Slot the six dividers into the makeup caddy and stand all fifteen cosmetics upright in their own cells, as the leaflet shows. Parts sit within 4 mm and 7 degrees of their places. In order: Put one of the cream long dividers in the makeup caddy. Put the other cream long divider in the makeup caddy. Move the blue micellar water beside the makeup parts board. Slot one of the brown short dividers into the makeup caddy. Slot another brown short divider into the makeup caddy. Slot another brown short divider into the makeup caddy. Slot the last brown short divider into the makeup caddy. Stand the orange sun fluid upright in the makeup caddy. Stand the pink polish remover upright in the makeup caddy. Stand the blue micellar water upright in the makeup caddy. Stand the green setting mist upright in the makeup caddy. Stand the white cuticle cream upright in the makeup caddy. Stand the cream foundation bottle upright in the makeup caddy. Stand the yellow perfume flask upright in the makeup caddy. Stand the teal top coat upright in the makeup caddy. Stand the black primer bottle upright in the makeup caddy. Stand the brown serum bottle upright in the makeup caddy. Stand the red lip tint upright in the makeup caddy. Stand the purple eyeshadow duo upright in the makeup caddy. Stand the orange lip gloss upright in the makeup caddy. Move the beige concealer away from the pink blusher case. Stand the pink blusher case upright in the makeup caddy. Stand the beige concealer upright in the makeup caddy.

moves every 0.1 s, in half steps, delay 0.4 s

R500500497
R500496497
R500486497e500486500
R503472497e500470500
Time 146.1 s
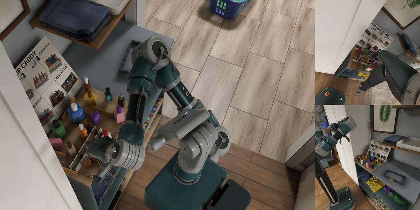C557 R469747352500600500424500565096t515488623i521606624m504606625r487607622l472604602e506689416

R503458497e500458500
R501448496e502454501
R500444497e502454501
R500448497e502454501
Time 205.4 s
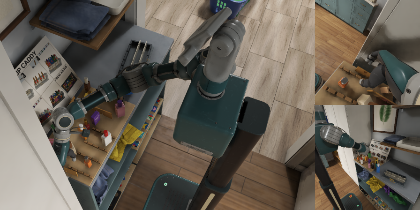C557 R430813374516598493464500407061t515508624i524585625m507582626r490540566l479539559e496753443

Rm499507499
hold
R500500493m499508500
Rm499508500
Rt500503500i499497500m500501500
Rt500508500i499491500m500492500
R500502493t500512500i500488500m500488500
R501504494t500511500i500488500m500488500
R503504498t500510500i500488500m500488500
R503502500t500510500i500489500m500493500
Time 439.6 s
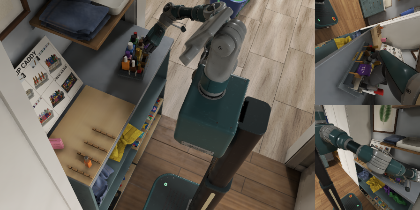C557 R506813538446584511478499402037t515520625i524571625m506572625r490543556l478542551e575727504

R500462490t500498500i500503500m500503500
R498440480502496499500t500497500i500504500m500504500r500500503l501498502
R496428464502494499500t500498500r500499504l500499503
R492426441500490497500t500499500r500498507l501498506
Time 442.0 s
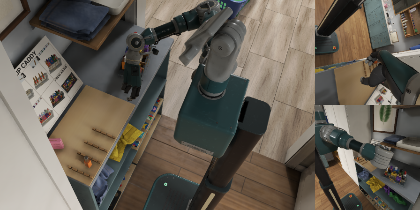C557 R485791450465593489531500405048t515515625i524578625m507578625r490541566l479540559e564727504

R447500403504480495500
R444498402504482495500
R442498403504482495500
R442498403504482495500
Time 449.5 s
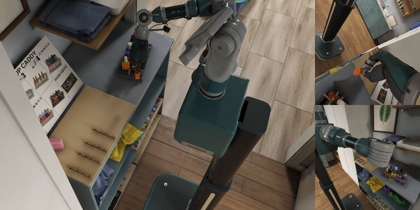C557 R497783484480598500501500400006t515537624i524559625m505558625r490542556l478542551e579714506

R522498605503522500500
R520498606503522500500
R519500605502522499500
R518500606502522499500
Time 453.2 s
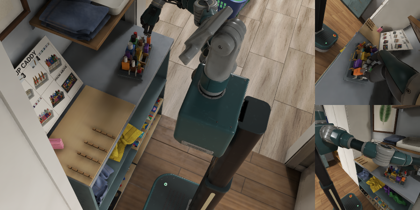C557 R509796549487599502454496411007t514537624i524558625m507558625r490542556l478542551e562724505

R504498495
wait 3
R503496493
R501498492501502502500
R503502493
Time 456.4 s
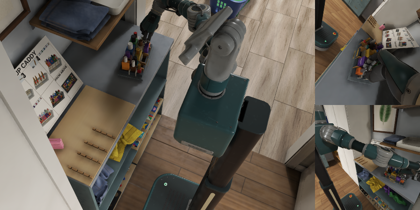C557 R508807548486599503454496412009t515535624i524559625m506559625r490542556l478542551e557730503

R503482493t500498500r500498503l500500502
Rm500501500r500498506l501498505
Rr500498506l501497506
Rr500500503l500499503
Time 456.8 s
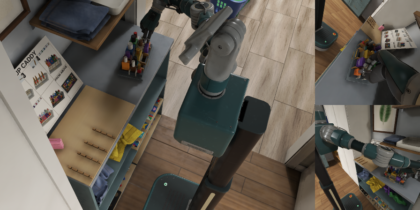C557 R508802548486599503453496412016t514532624i523562625m506562625r490542556l478542551e561727504

R501494494t501497500i501503500m500503500r500500502l500500502
R502480489t501492500i501508500m500508500r500500502l500500502
R502466479
R505462452501496502500t500495500i500505500r500500502
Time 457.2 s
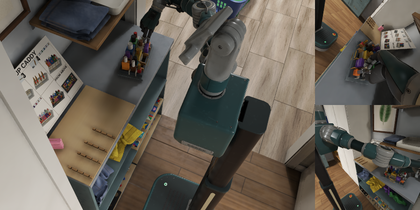C557 R508801548486599503453496412017t514531624i523563625m506563625r490540562l479540556e561727505

R504466423502494503500r500500502l500500501
R504478400502494503500r500500502
R504488386501492504500
R503496382501492504500l501499501
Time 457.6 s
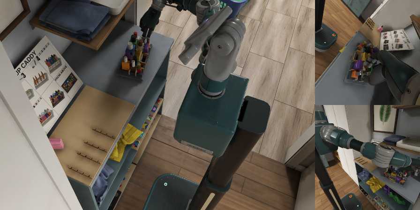C557 R508797546486599503454496412031t515524624i524570625m506570625r490540564l478540558e565724505

R500498381501492504500
R497500384501492504500
R495500385501492504500
R493500384501492504500
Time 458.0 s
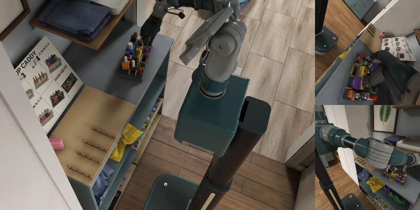C557 R509794523483599504459497409033t515523624i524570625m506571625r490540566l478540559e584711505

R490498384501490504500
R484498386502490506500
R478498388504492505500
R473500388504492505500
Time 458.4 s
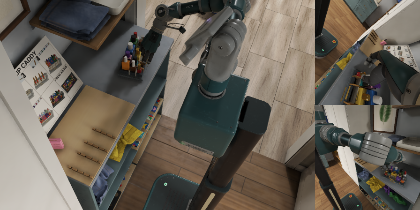C557 R508794502481598504464497407033t515523624i524570625m506571625r490540566l479539560e589706504

R467498390501490504500
R460498393501490504500
R452498396502490506500
R444500400502490506500e442562505
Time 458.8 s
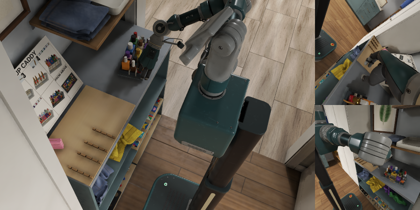C557 R504794479478597505470498405033t515523624i524570625m506571625r490540566l479539560e589705503

R440500403501490504500e428562503
R431498409502490506500e418566496
R427498412502490506500
R420500420502492506500
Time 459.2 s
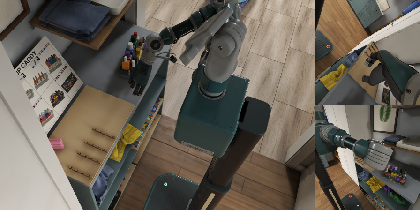C557 R495794457474596505477498403033t515523624i524570625m506571625r490540566l479539560e582715504

R416500425501492504500
R412498430502492506500
R409498435502490506500
R407500439502490506500
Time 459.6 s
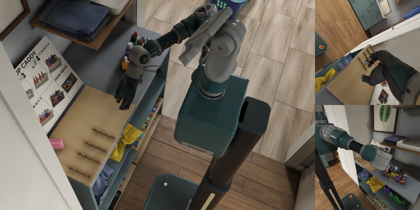C557 R480794439470595504484499401033t515523624i524570625m506571625r490540566l479539560e565730504

R403500442502492506500
R401498446501492504500
R399498450501492504500
R399500452502492506500e410502444
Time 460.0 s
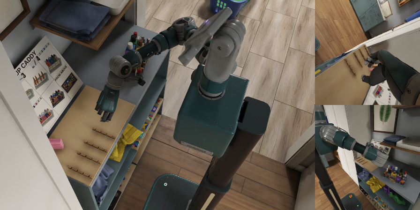C557 R461794425467594502491499400033t515523624i524570625m506571625r490540566l479539560e544741497

R400502454502492506500
R399508457502492506500
R401518458499494506500
R417534464499494506500
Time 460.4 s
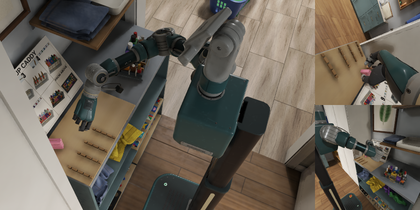C557 R439794414464593501497500400033t515523624i524570625m506571625r490540566l479539560e523746485

R437544474501496504500
R464546484
R484540492
R498524497
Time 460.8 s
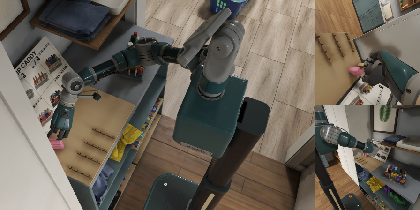C557 R418797406461592499502500400033t515523624i524570625m506571625r490540566l479539560e506746471

hold
hold
hold
hold
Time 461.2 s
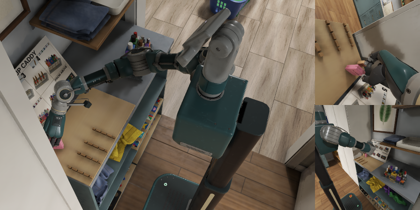C557 R411806403460592499504500400033t515523624i524570625m506571625r490540566l479539560e500748460

R502500499
R502502499
hold
hold
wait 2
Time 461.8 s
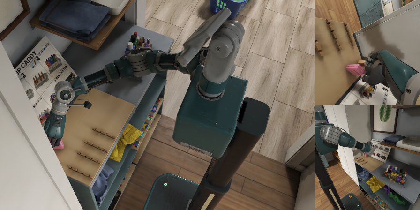C557 R411807403460592499503501400033t515523624i524570625m506571625r490540566l479539560e500749460

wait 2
R502508499501498502500
R502518499501496502500
R503530498
R502532496
R500524497
R500512497
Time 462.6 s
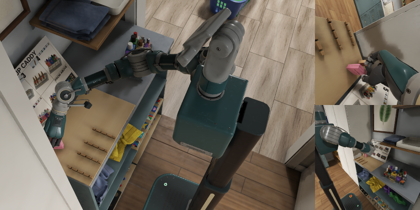C557 R411808403459591499504501400033t515523624i524570625m506571625r490540566l479539560e500749459

hold
R503500498
hold
hold
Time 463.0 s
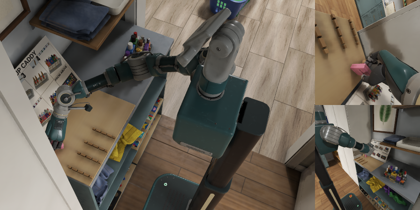C557 R411814403459591499505501400033t515523624i524570625m506571625r490540566l479539560e500751457

Rt500502500i500498500m500498500
Rt500505500i500496500m500496500
Ri500496500
Rt500504500i500496500m500496500
Rt500504500i500496500m500496500
Ri500496500m500496500
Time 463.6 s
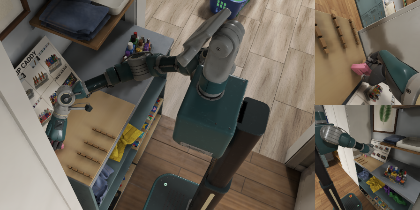C557 R411814403459591499505501400031t515524624i524570625m506570625r490540566l479539560e500752457

Rt500503500i500495500m500496500
Rt500504500i500495500m500496500
Rt500499500i500501500m500496500
Rt500504499i499499499m500499499
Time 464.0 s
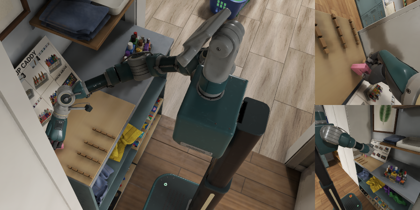C557 R411814403459591499505501400022t515529624i524565625m506565625r490540566l479539560e500752457

R500496497t501510497i499496498m500498498r500500498l500501498
R500490497t501516495i499493498m500496497r500500497l501500497
R502482496m500495498
R503478498t501513496i499493498m500494498r500500497l501500497
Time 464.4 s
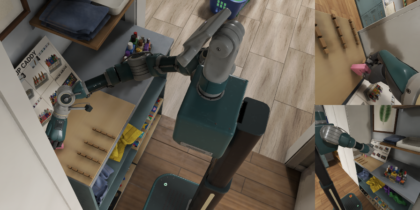C557 R411814403459591499505501400018t515529625i524562626m506561625r490540566l479539560e500751457

R502478499r500500497
R502486499l500500498
R502494499r500500497l500500498
hold
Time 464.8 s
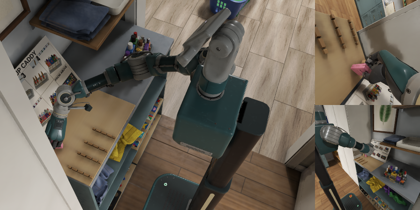C557 R411812403459591499505501400015t515532624i524562625m506562625r490540564l479539557e500751457

Rr500500497l500501498
R503498498500498500500
R503498500500494500500
R506498505500488500500r499501499l500501499
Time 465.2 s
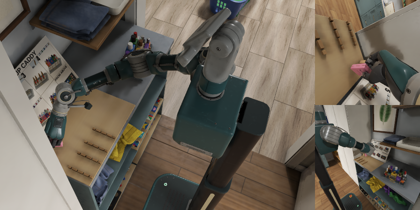C557 R411810403459591499505501400015t515532624i524562625m506562625r491540561l479539554e500750459

R510498510499480498500
R513498515498474497500
R513498518498472497500r500501499l500501499
R513500518499472498500
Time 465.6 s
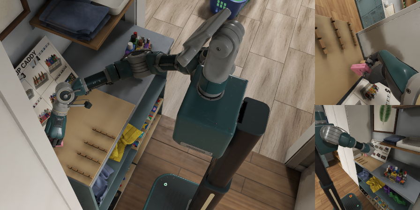C557 R411809404460591497508501400015t515532624i524562625m506562625r491540558l479540552e500750459

R512506513499478498500
R509512506499486498500r500502499
R506514501
R503512500502498499500
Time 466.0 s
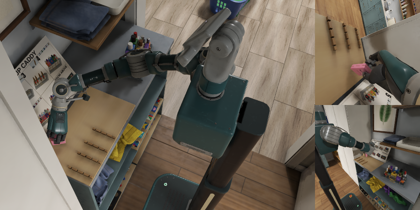C557 R414809407462592489526499403015t515532624i524562625m506562625r490541557l478542551e499749458

R502510499
R500508497
R502506496
R502504496
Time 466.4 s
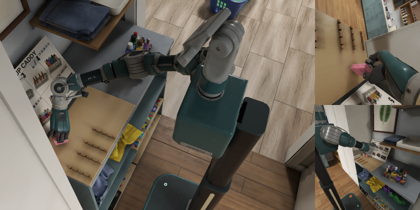C557 R415812409464592485535498406015t515532624i524562625m506562625r490543556l478542551e497748455

hold
hold
hold
R502498499t501506499i499496499m500497499
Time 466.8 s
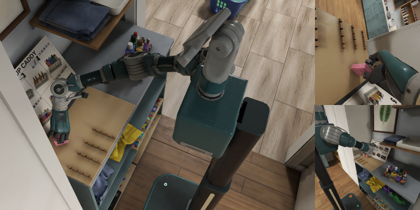C557 R415814409465592485535498406015t515532624i524562625m506562625r490543556l478542551e497748455

Rt501500500i500499500m500499500
R502496499t500499500i500501500m500501500
R503492498t500499500i500502500m500502500
R503478498t500499500i500503500m500503500
R502464496501500502500t500498500i500503500m500503500
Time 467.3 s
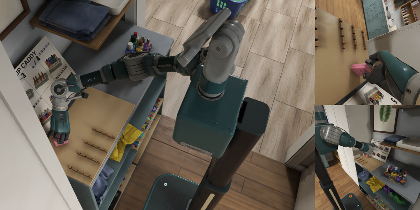C557 R415814409465592485535498406016t515532624i524562625m506562625r490543556l478542551e497749454

R503464498502500503500t500494500i500506500m500505500r500499504l501498502
R503474498502500506500m500505500l501497503
R503486498r500498507l501498506
R503494498501500502500
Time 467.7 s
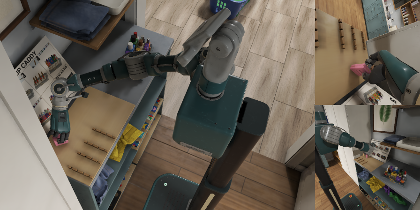C557 R415812409465592485535498406020t516530624i524564625m506564625r490543556l478542551e497748456

Rr500500503l500500503
R502500496r500500502l500500502
Rr500500502l500500502
hold
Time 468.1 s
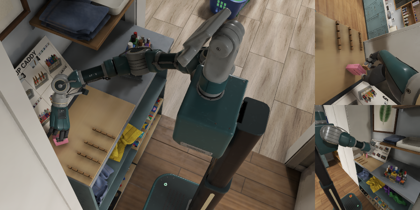C557 R415806409462591486535500406031t515524624i524570625m506570625r490541560l479539554e498747459

Rr500500502l500500502
Rr500499501l500500501
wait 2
R500508497
R502520499
R503532498
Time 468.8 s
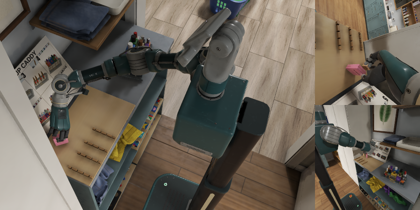C557 R415806409462591486535501406032t515524624i524570625m507570625r490540566l479539560e498747460

R503534498
R500526497
R500514497
hold
hold
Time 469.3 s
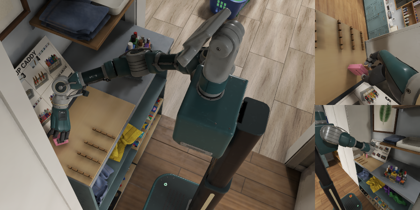C557 R416810409462591486535501406032t515524624i524570625m507570625r490540566l479539560e498748458

R502500499
hold
Rt500502500i500497500m500498500
Rt500504500i500495500m500495500
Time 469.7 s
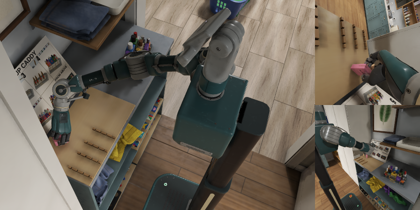C557 R415814409462591486535501406032t515524624i524570625m507570625r490540566l479539560e498749456

Rt500504500
Rt499504500i500495500m500495500
Rt499504500i500495500m500495500
Rt500504500i500495500m500495500
Rt500504500i500495500m500495500
Rt500501500i500499500m500499500
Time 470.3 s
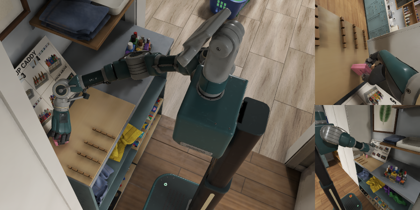C557 R415814409462591486535501406023t516527624i524566625m506566625r490540566l479539560e498749456

Rt501506498i499497499m500498499r500500499l500500499
Rt501512497i499495498m499496498r500500497l500500497
Rt502515495i499493497m499494497l501500497
R502498496t501514496r500500497
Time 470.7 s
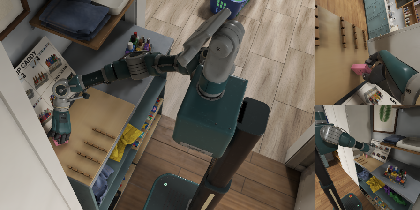C557 R415814409462591486535501406017t515529625i524562626m507562626r490540566l479539560e498749456

R502494496t501514496i499492498m500493497r500500497l501501498
R502488496l501500498
R502482499r500500497l500500498
R503480498r500500497l500500498
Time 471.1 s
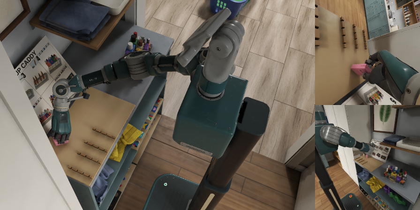C557 R415814409462591487535501406016t515531624i524561625m506561625r490540564l479539557e498749456

R503478498
Rr500501498l500501498
R500492497
R500498497
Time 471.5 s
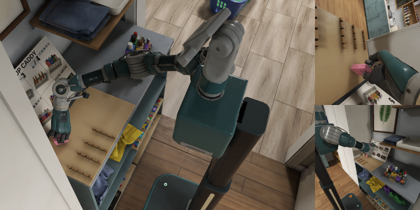C557 R415812409462591487535501406015t515531624i524561626m506561625r490540561l479539555e498749457

Rr499501499l500501499
hold
R502500496500502497500
R502502496499504496500r500501499l500501499
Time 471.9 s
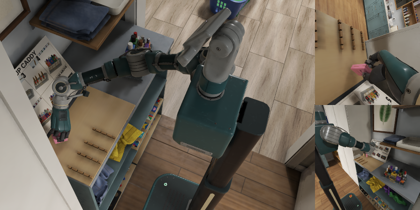C557 R416810409462591487535501406015t515531624i524561626m506561625r491540558l479540553e498748458

R502506496
R503510498
R503512498
R503512498
